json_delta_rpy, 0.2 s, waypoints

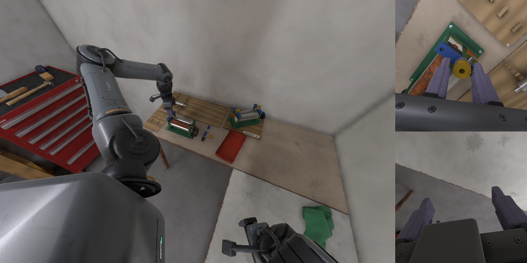R 319 24 243, 0 0 -100, 0 -100 0, 94. L 82 737 129, 0 0 -100, 6 100 0, 35. Base. Head 82 52. Camera 171 74 754, 9 61 -79, 99 -14 0

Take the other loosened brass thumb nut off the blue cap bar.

{"right": {"position": {"x": 0.0, "y": -0.1, "z": 0.1}}, "left": {"position": {"x": -0.1, "y": 0.5, "z": 0.1}, "rotation": {"roll": 0.2, "pitch": -0.4, "yaw": -49.7}}, "head": {"pan": -0.1, "tilt": 0.0}}
